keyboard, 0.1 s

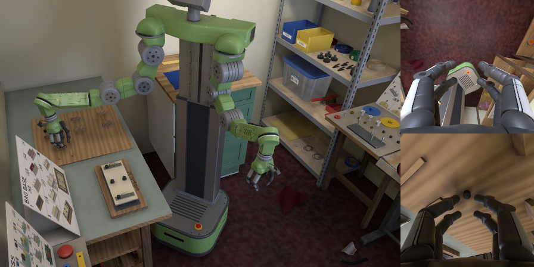R -662 1176 1441, 18 98 -2, 11 0 99, 25, tips 18 -21 146, 18 21 147, -18 20 146, -18 -20 146. L 302 1086 1100, 0 100 0, -83 0 -56, 40, tips 18 28 147, 18 -28 146, -18 -28 146, -18 28 146. Base. Camera 2031, 3 60 80, 100 -4 0

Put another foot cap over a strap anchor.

R> f2
